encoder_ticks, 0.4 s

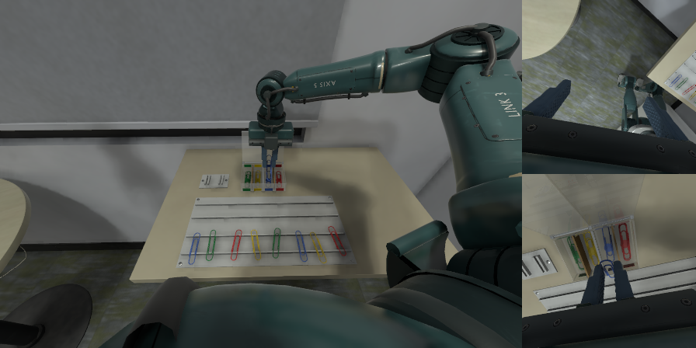R joints 111 42 -118 96 -75 75 -109, 485 -212 85, -1 2 -100, -38 -92 -1, 15. L joints -8 137 20 84 136 -101 11, 390 395 374, 0 0 -100, 0 -100 0, 110. Torso joints 374. Base. Head -22 44. Camera 106 -31 443, 67 -27 -69, -38 -93 0
3308,2523,709,3142,1199,2902,807,15,1960,3605,2281,3006,3596,904,2172,110,374,0,0,2048,1795,2549

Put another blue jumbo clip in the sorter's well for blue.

3303,2524,706,3144,1186,2891,810,12,1960,3605,2281,3006,3596,904,2172,110,374,0,0,2048,1796,2548
